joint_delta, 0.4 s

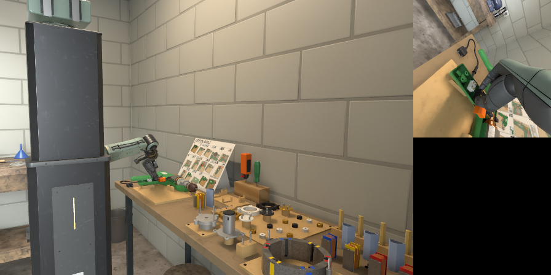R joints 83 4 96 38 -72 -92, 263 -486 65, 4 -42 -91, 100 -2 6, 10, tips 19 36 148, 21 76 150, 8 54 76, -14 52 68. Torso joints 809. Base. Camera -1209 154 431, 83 -56 -9, -56 -83 1

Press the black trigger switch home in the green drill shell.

R504507493504487507490t504518495i503482494m500499501r500500500 B500500500
